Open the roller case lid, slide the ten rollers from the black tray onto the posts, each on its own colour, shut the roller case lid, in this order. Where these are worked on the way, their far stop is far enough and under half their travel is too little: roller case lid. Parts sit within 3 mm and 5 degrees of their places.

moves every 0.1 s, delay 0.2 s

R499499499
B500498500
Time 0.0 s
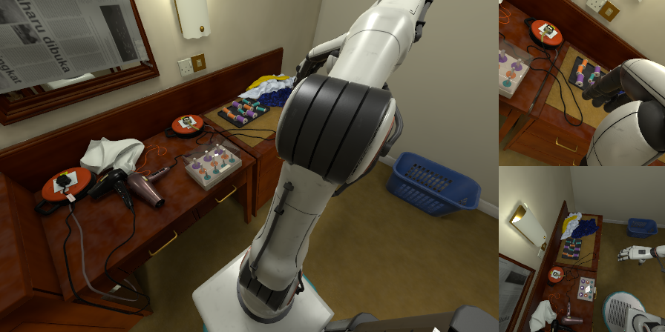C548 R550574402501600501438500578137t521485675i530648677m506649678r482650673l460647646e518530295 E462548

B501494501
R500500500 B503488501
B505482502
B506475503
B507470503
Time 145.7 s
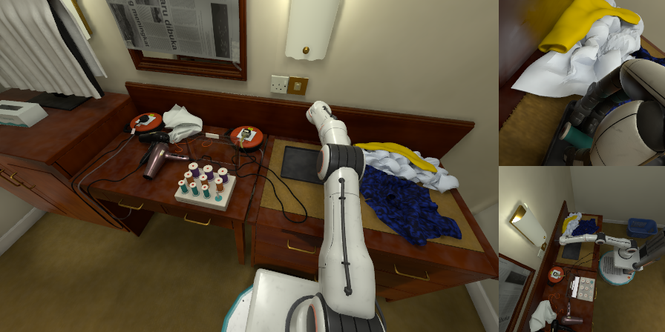C548 R606676435502600505597500475030t521541676i534592678m509591678r486557594l470555584e555589335 E513548

Rt500505500i500493499m500496500
hold
Ri500494500m500496500
Rt500504500i500496500m500496500
Rt500504500i500496500m500496500
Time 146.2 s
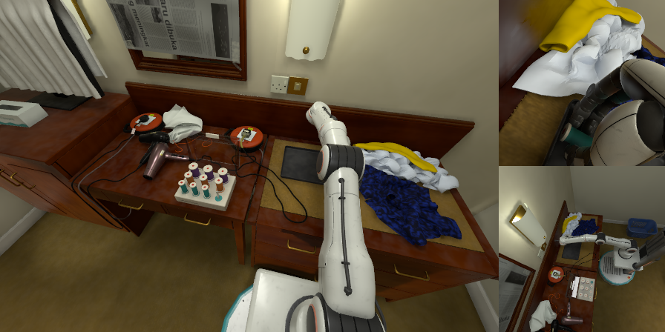C548 R606677435502600505597500476021t521544677i534585678m509588678r486557594l470555584e555589335 E513548

Rt500499500i499500500m500495500
Rt500504499i499499500m500500499r500500499
Rt501508498i499497499m500499499r500501497l500501498
Rt501512496i500495498m500498498r500500496l501501496
Rt501511497r500500496
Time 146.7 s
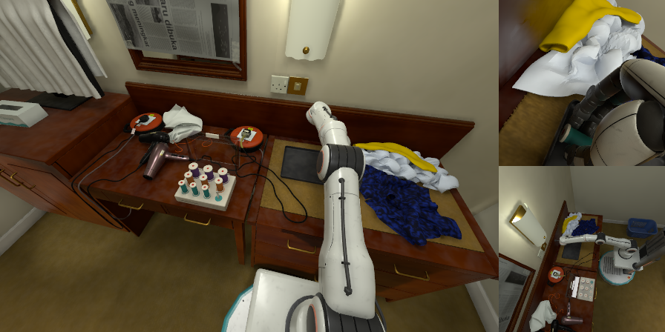C548 R606677435502600505597500476019t521544677i533584678m509585678r486557594l470555584e555589335 E513548

R501498499i499494498m500495498r500500496l501501496
R500494499r500500496l501501497
R498484498499499500500r500501496l501501497
R495471496497496500500r500501496l500501497
R487463491492490499500
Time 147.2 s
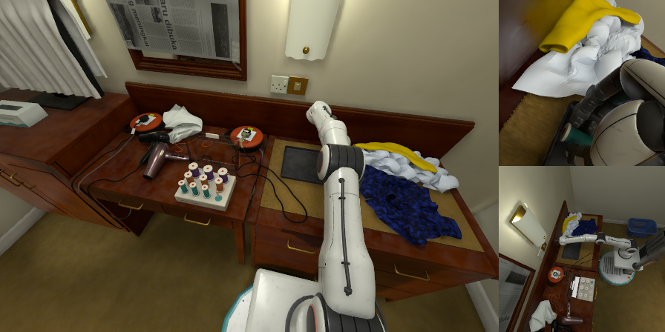C548 R606675434501600505597500476017t522546676i534583678m509585677r486557587l470557578e555589335 E513548

R475463485485482498500m499496499r500501496l500501497
R464466479479474497500
R458470474474469496500r500501497l500501497
R455474472472467495500r499502498
R453476471470466495500
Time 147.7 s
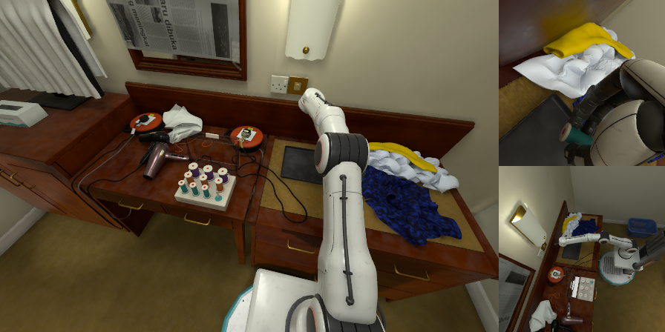C548 R594657426508598481599494509017t521546676i534583678m509585678r486558582l469559574e549576330 E513548

R454477472470467494500
R454479472469467493500r500502499
R454482471469467493500
R455484472469469492500
R455485472468469491500
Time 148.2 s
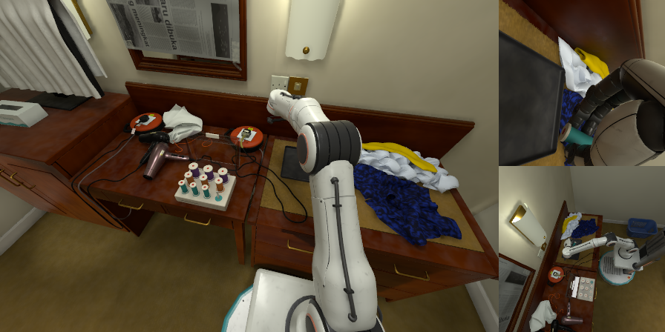C548 R573645411539576449577502563017t521546676i533583678m508585678r486560580l469559572e534561321 E513548

R457488473468470490500
R458490473469471488500
R460491473469472487500
R460492473468473485500
R462494473469474484500
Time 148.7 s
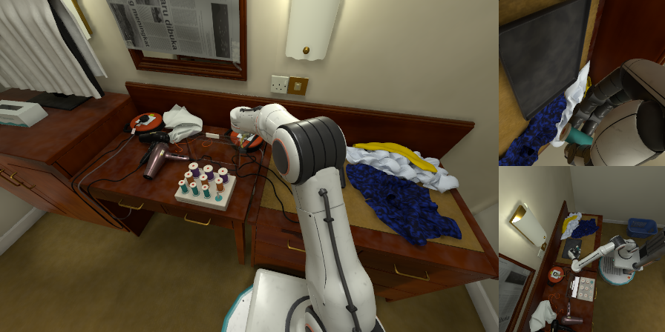C548 R549634395586527456530542586017t521546676i533583678m508585678r486561580l469559572e520553311 E513548

R463496474469475482500
R465496475470476480500
R466498475470476479500
R467498476471477477500
R468499477472478475500
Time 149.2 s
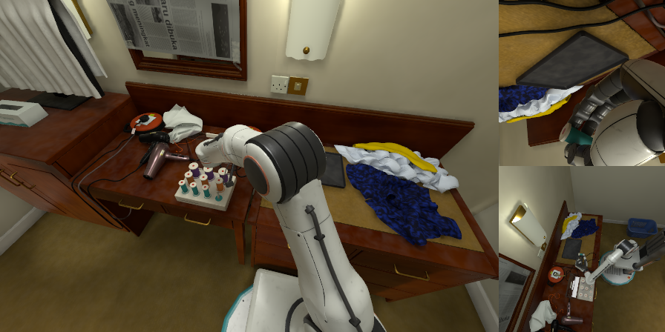C548 R529629384598480504514579559017t521546676i533583678m508585678r486561580l469559572e509550301 E513548

R469500478472479474500
R469500478473479472500
R469500480474480471500
R468501482476481470500
R467502483477481468500
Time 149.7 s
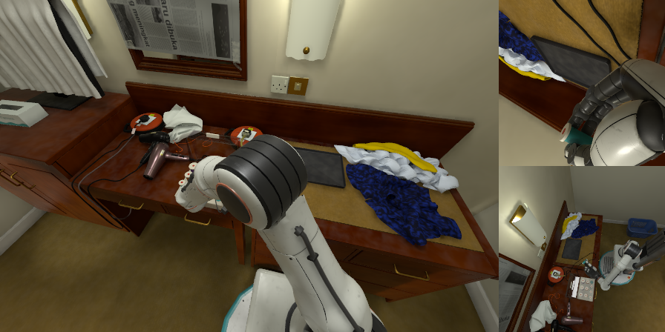C548 R509628375566455560540589523017t521546676i533583678m508585678r486561580l469559572e500548291 E513548

R467502483479482466500
R465503485480482465500
R462504486482483463500
R461504487484484463500
R460505488486485464500
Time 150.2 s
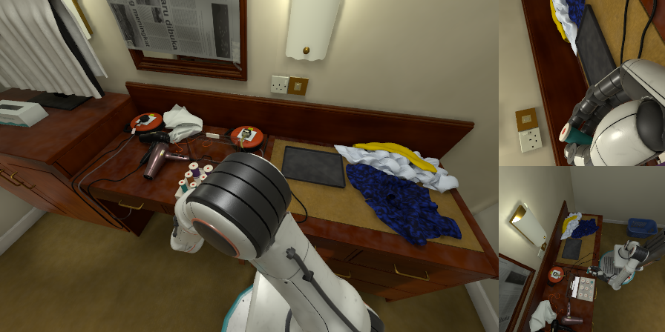C548 R486630368509465593582556513017t521546676i533583678m508585678r486561580l469559572e494548282 E513548

R462505490489487466500
R470504492493490473500
R482503495497493483500
R491502498499496491500
R497501499
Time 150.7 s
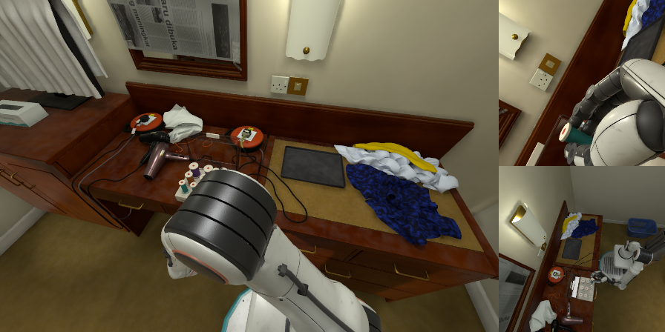C548 R465634363472493596596504528017t521546676i533583678m508585678r486561580l469559572e489548276 E513548

hold
hold
hold
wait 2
R502499500
hold
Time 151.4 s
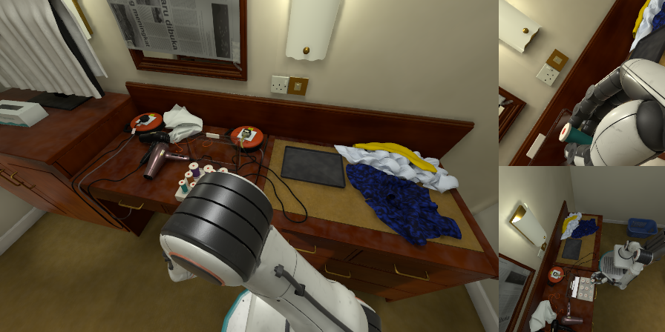C548 R463634362470495595595500530017t521546676i533583678m508585678r486561580l469559572e488549275 E513548

hold
R501499500
hold
R501501500
R502510500499500502500
R502519499498500503500
R502523499497500504500
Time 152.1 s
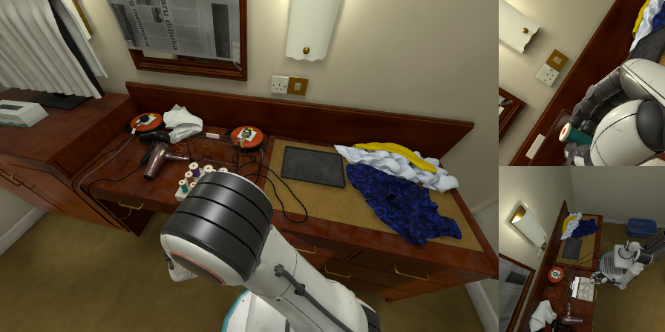C548 R463635362470494595595500530017t521546676i533583678m508585678r486561580l469559572e488549275 E513548

R502523499497500504500
R502518500
R501512500t500509498m500495498
R501508500
R501507499
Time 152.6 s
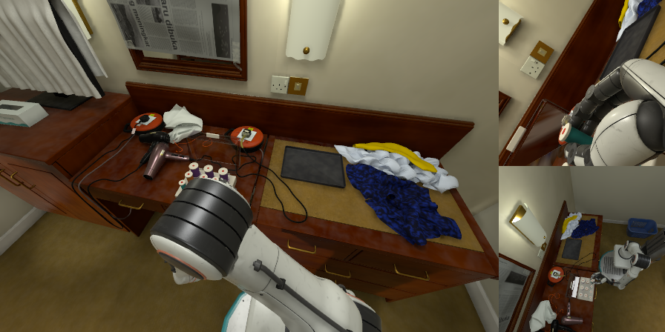C548 R464647362470496595595506530017t521546676i533583678m508585678r486561580l469559572e482555278 E513548

R501507499
R501506500
R501506500
R501506500
R501504500
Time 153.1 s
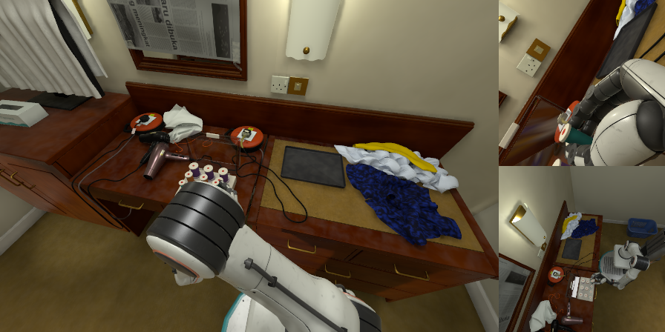C548 R464651362470496595595506530017t521546676i533583678m509585677r486561580l469559572e480558279 E513548

hold
hold
R501502500492500498500
R501505500485500495500
R501506500483500494500
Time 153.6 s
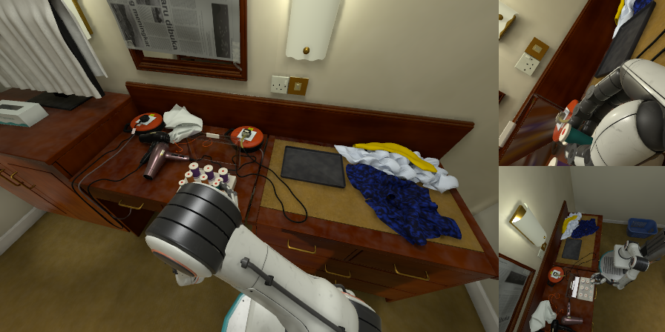C548 R464653362470498595595506530017t521545677i533583678m509585677r486561580l469559572e479560279 E513548

R501507500483500495500
R501506501483500495500
R501506501484500495500
R501507500489500497500
R501508500
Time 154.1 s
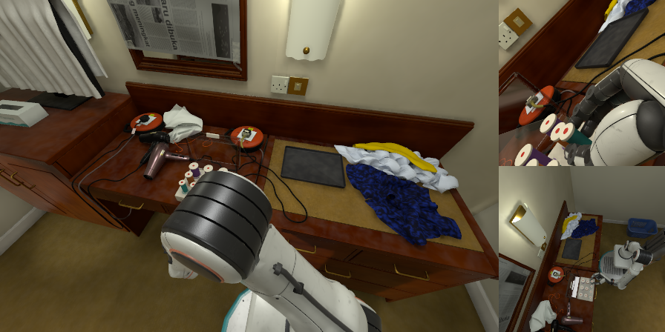C548 R464658362471529591596506528017t521545677i533582678m509584677r486561580l469559572e488550276 E513548

R501505501499500499500
hold
hold
Rt500505499i500498500m500498500
Rt499500500i500499500m500500501
Rt500499500i500501500m500501500
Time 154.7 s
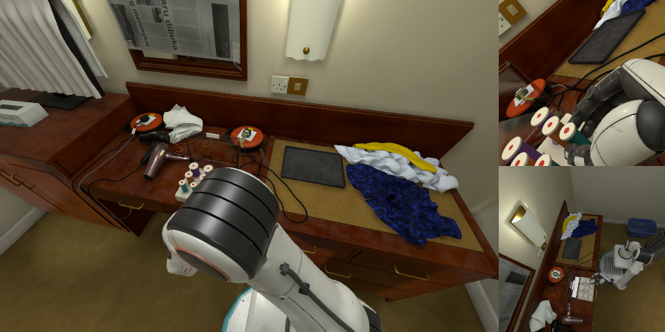C548 R464661362472536589596506528017t521545677i533582678m509584677r486561580l469559572e490548276 E513548

Rt500499500i500502500m500502500
Rt500498500i500503500m500503500
Rt500498500i500503500m500503500
Rt500496500i500503500m500503500
Rt500498500i500505500m500503500r500499502l500499502
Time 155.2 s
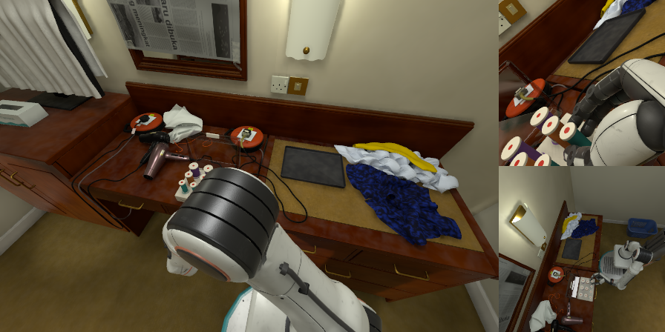C548 R464661362472536589596506528023t521542677i534585678m509587678r486561580l469559572e490548276 E513548

Rt501500500m500503500r500497508l501496504
Ri500503500r500498505l500499506
Rr500496506l501499504
Rt500501500r500497505l500501505
R501497498
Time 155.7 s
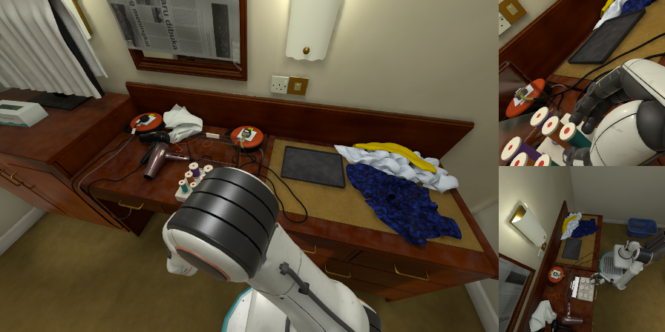C548 R464661362472536589596506528029t521541677i534591678m509591678r486559586l469557577e490548276 E513548

R502495495r500500503l500500502
R504488490501501502500r500501502l500500502
R506479484501502504500r500501502
R507473484503504510500r500501502l501500502
R508470490507508518500l501499501
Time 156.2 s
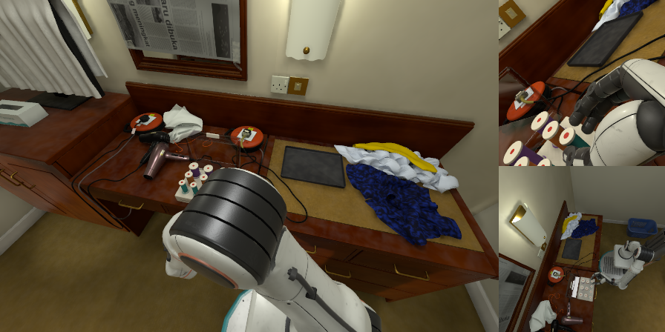C548 R465658359472535590596507527028t521541677i534591678m509591678r486556592l469557582e492546274 E513548

R507470500510513527500r500500501l501499501
R506473508512516534500
R504475514514518538500l500499501
R502477516515519538500
R501478517515519537500
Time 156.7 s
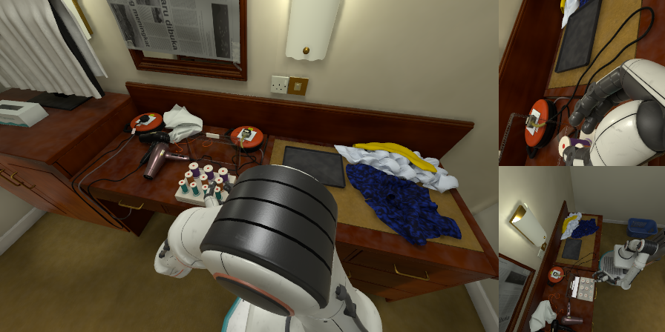C548 R469641358483508598587549511028t521541677i534591678m509591678r486557593l470556584e501539269 E513548

R499479518515518538500
R498480520515518538500l501500500
R497481522515519537500
R496482525516519537500
R495483526516519536500
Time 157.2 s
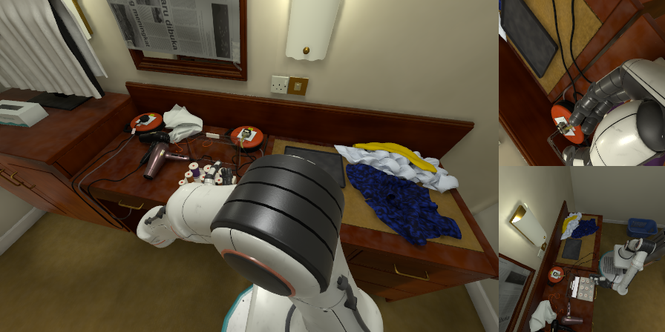C548 R470628369525481595536593509028t521541677i534591678m509591678r486557594l470555584e503539272 E513548

R494483528516519536500
R494485530517519536500
R494486532517519535500
R493486533517519535500
R492487535518519535500
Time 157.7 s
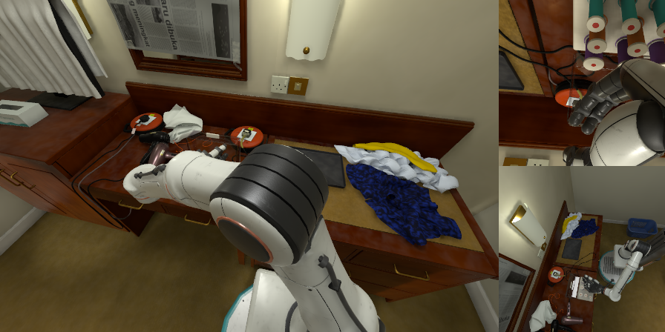C548 R469620383571488570478590538028t521541677i534591678m509591678r486557594l470555584e502542278 E513548

R492488537518519535500
R493488539519519535500
R494488540519520535500
R494491539519519533500
R494493538519518532500
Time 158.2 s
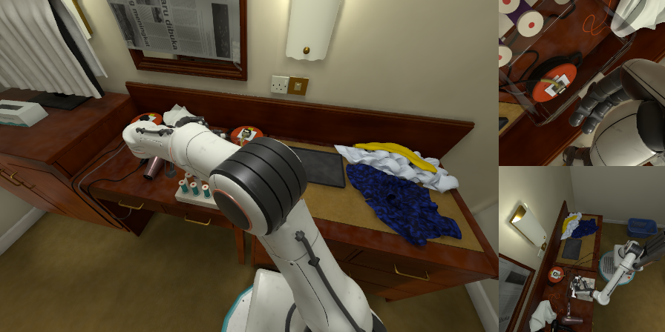C548 R466615401589526538454544577028t521541677i534591678m509591678r486557594l470555584e499547288 E513548

R495498533517516528500
R496506522513512521500
R497516509508506513500
R498521499504502506500
R500519495
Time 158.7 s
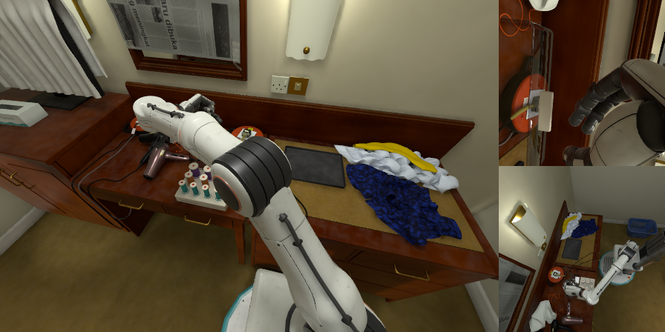C548 R462617417575561523471499596028t521541677i534591678m509591678r486557594l470555584e497555298 E513548

R500513495
R500506496
hold
hold
R501499499
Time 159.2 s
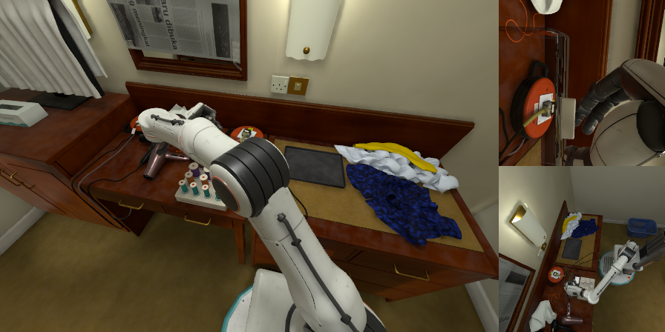C548 R461625416574563524472496596028t521541677i534591678m509591678r486557594l470555584e496555298 E513548

hold
R500498496501500500500
R499496490
R496494479503500499500
R493492468505500499500
R490492458506500498500
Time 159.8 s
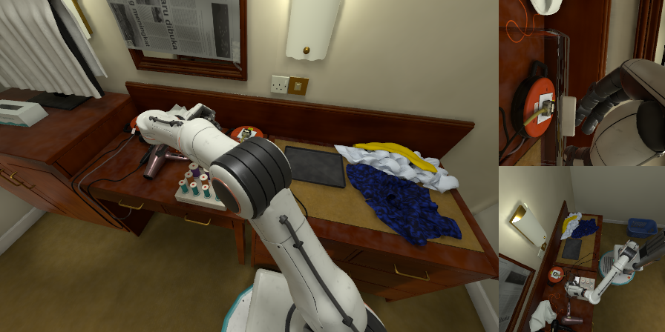C548 R461624413574562525472495596028t521541677i534591678m509591678r486557594l470555584e497554297 E513548

R489495451507500497500
R488501447508501497500
R488506445509501497500
R489512448509501497500
R490518449509501497500
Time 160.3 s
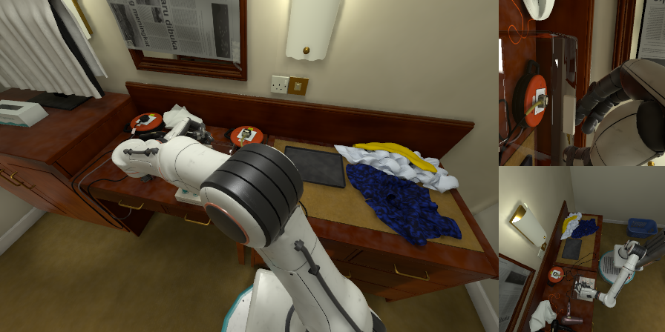C548 R455622390575556534471482594029t521541677i534592678m509591678r486557594l470555584e497547284 E513548

R490524453508502497500
R491531454508502497500
R492536458508501497500i500498499
R493539463508501497500i500499500
R494540468508501497500
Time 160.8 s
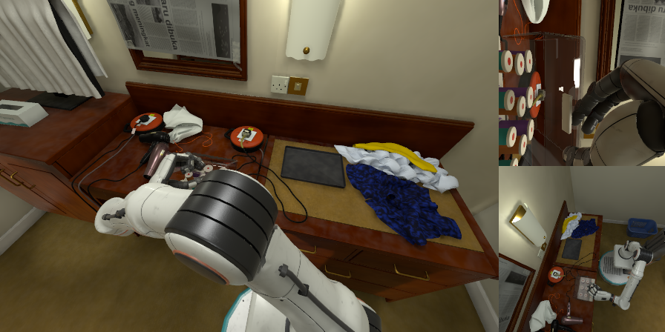C548 R449635364577546543470466589029t521541677i534591678m509591678r486557594l470555584e490548275 E513548

R496538476507501497500
R498533483505501498500i500501500
R499526488504501499500
R500521492503501499500
R500517495502501499500
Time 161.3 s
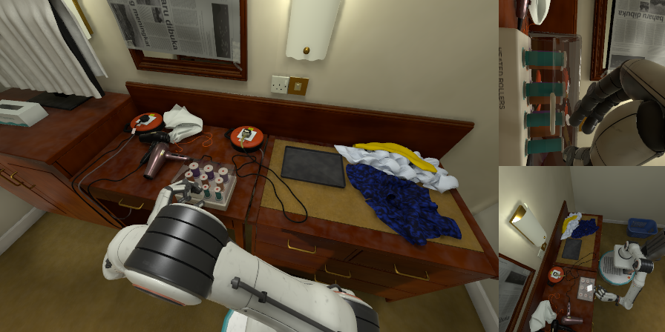C548 R446653351579537549469456584028t521541677i534590678m509591678r486557594l470555584e475561272 E513548

R500512497502500499500
R500508497
hold
R501501500
R501500500
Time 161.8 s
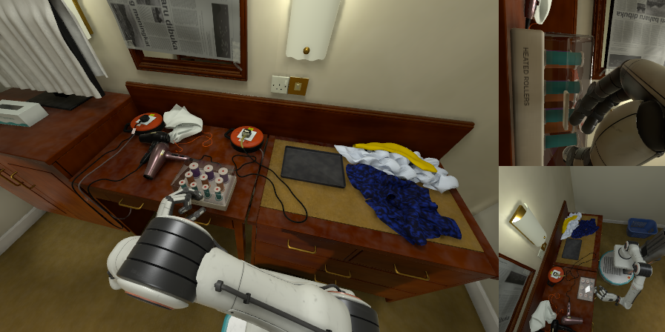C548 R446661349580534550468453582029t521541677i534592678m509591678r486557594l470555584e469569272 E513548

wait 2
R501494499t500495500i500505500m500506500
R500487498t500489500i500512500m500511500
R499475497t500488500i500512500m500512500
R499463495
R499453493i500502500
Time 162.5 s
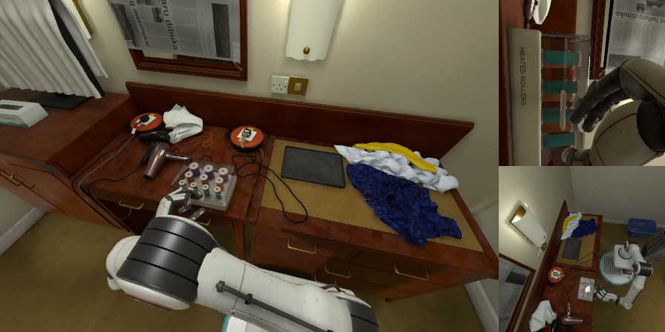C548 R446658348580534550468453582039t521537677i534597678m509597678r486557594l470555584e470567271 E513548

R499449493
R499452494
R500459494
R500471496
R501484498
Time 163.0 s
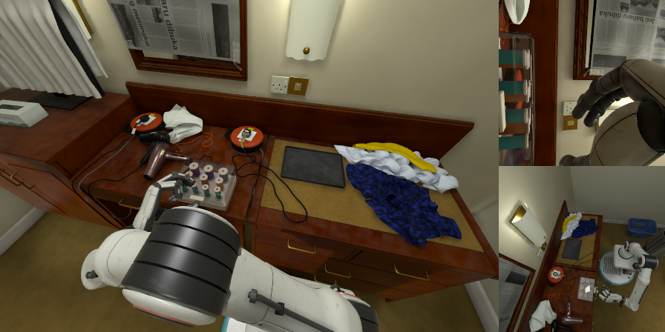C548 R445634345579535550468453582054t521529677i534604678m509604678r486557594l470555584e481553267 E513548

R501493499
hold
hold
hold
hold
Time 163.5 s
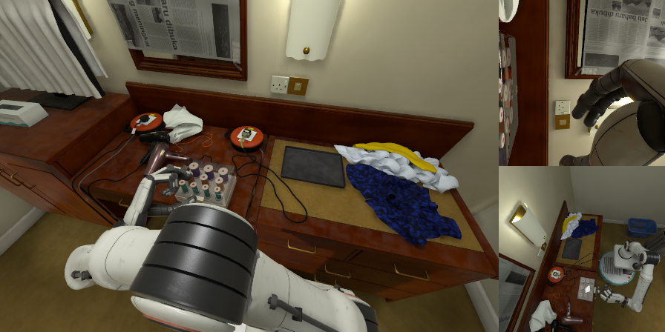C548 R445626344580534550468453582054t521529677i534604678m509604678r486557594l470555584e485550265 E513548

hold
hold
hold
R501499500
hold
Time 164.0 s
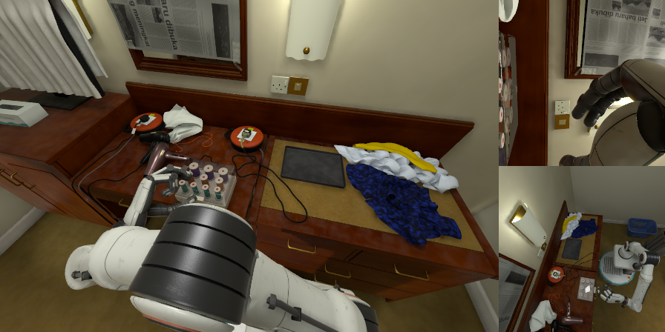C548 R445626344580534550468453582054t521529677i534604678m509604678r486557594l470555584e484550266 E513548

hold
hold
hold
hold
hold
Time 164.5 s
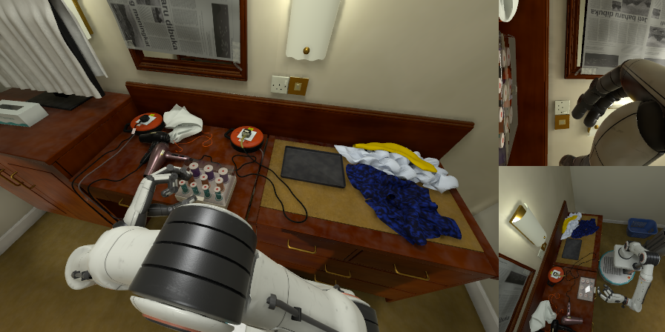C548 R445626344580534550468453582054t521529677i534604678m509604678r486557594l470555584e484550266 E513548

done
